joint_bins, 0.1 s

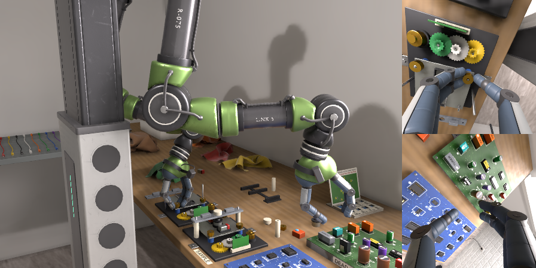R joints 31 -19 112 2 -109 2, 329 -364 948, 35 -20 -91, 76 -51 41, 37, tips 0 -28 145, 12 27 146, -12 26 146. L joints -36 -27 97 27 -100 43, 151 109 841, 0 0 -100, -99 -16 0, 15, tips 0 17 146, 12 -15 146, -12 -16 146. Torso joints 826. Base. Camera -331 -967 1330, 46 86 -22, 88 -47 -2

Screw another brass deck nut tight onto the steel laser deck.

128 128 128 128 128 128 74 128 128 128 128 128 128 128 128 128 136 122 131 139 149 151 38 128 128 128 128 128 128 128 127 128 128 128 128 128
